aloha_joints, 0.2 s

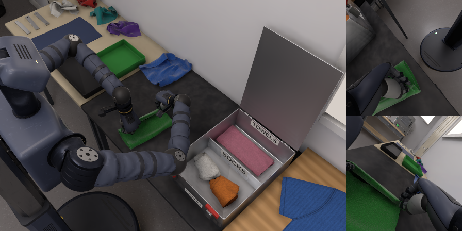R joints 56 19 -70 66 100 -50 -60, 572 32 858, 3 24 -97, 9 97 24, 0, tips 14 38 125, 22 53 127, 5 52 126, -13 47 122, -28 49 109. L joints 77 24 -105 110 72 -67 -5, 373 50 857, 3 48 -87, 7 87 48, 0, tips 14 -39 125, 24 -51 126, 4 -52 126, -13 -47 122, -27 -49 109. Torso joints 737. Base. Camera -38 -738 2062, 41 45 -79, 73 -68 -1
[1.344, 0.426, -1.837, 1.925, 1.259, -1.175, -0.080, 0.00, 0.014, -0.039, 0.125, 0.024, -0.051, 0.126, 0.004, -0.052, 0.126, -0.013, -0.047, 0.122, -0.027, -0.049, 0.109, 0.978, 0.334, -1.219, 1.160, 1.744, -0.867, -1.041, 0.00, 0.014, 0.038, 0.125, 0.022, 0.053, 0.127, 0.005, 0.052, 0.126, -0.013, 0.047, 0.122, -0.028, 0.049, 0.109, 0.737, 0.000, 0.000, 0.000]

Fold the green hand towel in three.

[1.351, 0.297, -1.862, 1.853, 1.258, -1.253, -0.013, 0.00, 0.020, -0.073, 0.109, 0.019, -0.034, 0.118, 0.005, -0.042, 0.121, -0.013, -0.046, 0.122, -0.027, -0.049, 0.109, 0.930, 0.379, -1.170, 1.171, 1.793, -0.874, -1.130, 0.00, 0.019, 0.073, 0.109, 0.020, 0.032, 0.117, 0.005, 0.042, 0.121, -0.013, 0.048, 0.122, -0.028, 0.049, 0.109, 0.737, 0.000, 0.000, 0.000]
